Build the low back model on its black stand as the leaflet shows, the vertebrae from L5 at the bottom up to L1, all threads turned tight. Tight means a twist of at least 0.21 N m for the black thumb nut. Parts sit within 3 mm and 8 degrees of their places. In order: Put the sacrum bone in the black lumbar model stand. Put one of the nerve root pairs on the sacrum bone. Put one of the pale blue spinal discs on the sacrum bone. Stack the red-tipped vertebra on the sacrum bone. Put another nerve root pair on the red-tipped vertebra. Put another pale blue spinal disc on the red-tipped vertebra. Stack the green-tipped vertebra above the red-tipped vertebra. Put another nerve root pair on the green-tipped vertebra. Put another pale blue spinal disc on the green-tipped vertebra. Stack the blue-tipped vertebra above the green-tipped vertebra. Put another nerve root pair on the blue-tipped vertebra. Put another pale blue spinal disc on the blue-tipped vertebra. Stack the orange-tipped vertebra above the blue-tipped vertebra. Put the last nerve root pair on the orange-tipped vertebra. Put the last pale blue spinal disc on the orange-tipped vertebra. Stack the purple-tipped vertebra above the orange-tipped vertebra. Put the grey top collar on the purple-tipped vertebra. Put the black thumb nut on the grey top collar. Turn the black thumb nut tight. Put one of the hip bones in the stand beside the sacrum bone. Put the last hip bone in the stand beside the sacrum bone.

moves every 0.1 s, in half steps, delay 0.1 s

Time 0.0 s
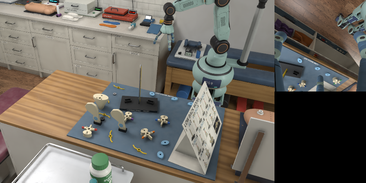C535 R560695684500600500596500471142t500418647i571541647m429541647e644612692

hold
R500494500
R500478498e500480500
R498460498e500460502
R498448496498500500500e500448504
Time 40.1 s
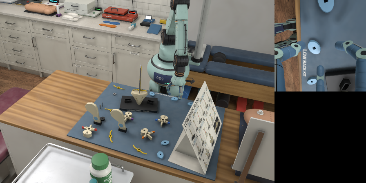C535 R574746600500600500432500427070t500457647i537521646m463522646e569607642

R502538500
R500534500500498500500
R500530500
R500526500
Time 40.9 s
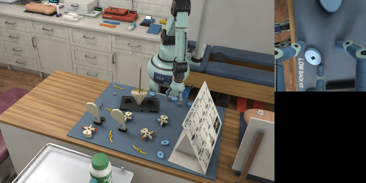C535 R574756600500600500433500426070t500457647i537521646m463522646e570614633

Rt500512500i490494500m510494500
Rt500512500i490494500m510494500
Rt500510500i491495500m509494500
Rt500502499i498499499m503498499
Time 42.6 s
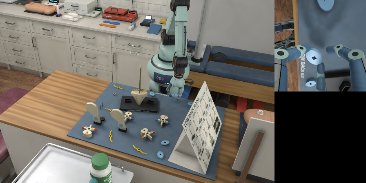C535 R572746599500600500432500427043t500468646i520512644m472518647e569608640

R436406475502510502500
R430404478502512502500
R431404487500512502500
R430400492500512502500
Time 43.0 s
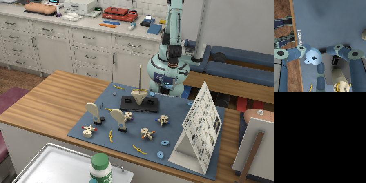C535 R559725594499600500427499432043t500468646i520512644m472518647e564601653

R432398499502510500500
R432398501502510500500
R432402501502512502500
R428404498502514502500
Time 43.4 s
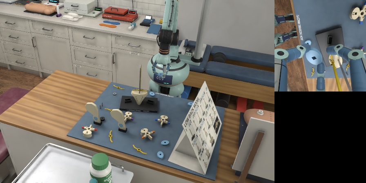C535 R544703594499600500421499438043t500468646i520512644m472518647e561596665

R422404494500514500500
R417412485500516500500
R412420478500516500500
R410432474500516500500
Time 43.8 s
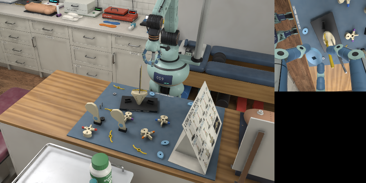C535 R527683592500600500415500448043t500468646i520512644m472518647e559595670

R412446476500516500500
R435480483502512500500
R463512492
R486518497500502502500
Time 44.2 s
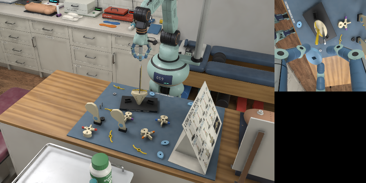C535 R511674588501600500410501456043t500468646i520512644m472518647e553598664

hold
hold
hold
R504504482
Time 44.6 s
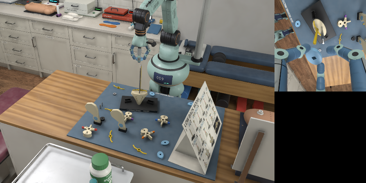C535 R510676588500600500410500457043t500468646i520512644m472518647e552598663

R508508465502498502500m506490497
R510514461
R509518469
R506520485
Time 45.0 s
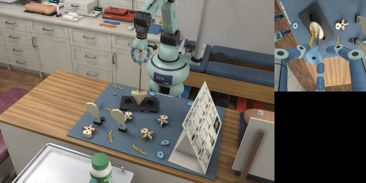C535 R512678581499600501410499456043t500468647i520512644m471517647e551600658

R501518494
R500510500
hold
hold
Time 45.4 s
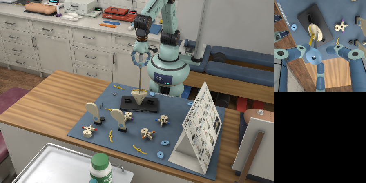C535 R512681580499600501410499456043t500468647i520512644m471517647e550601656

R500516500500498500500
R500534500500496500500t500506499i502501501m505492498
R500542500t500505499m505493498
R500540498506496499500i503501501
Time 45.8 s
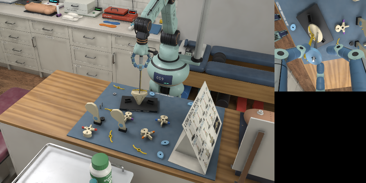C535 R512686580499600501411499454044t500468647i521512644m471517647e550602655

R500530496530498497500m504494498
R501522492553500496500t500505499i502501501
R501516492553500498500
R500510496538500498500t500504499m503494499
